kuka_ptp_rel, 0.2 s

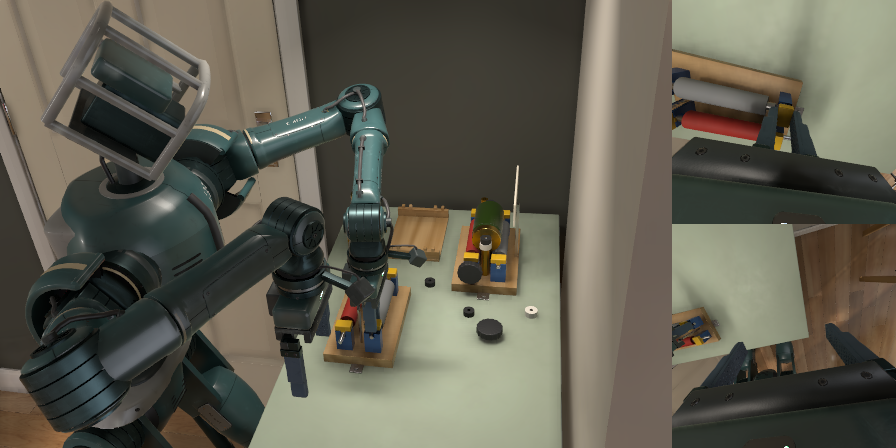R joints 133 51 -108 117 -60 93 -117, 363 -201 270, 0 -1 -100, 0 -100 1, 110. L joints 102 32 -107 116 95 -77 82, 376 95 90, -1 1 -100, 0 -100 -1, 19. Torso joints 381. Base. Camera 635 -919 957, -25 81 -53, 97 23 -9

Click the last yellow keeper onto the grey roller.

L: PTP_REL {A1 -0.33, A2 0.46, A3 -0.24, A4 0.59, A5 -0.88, A6 0.64, A7 0.27}
L: GRIP(0.0)
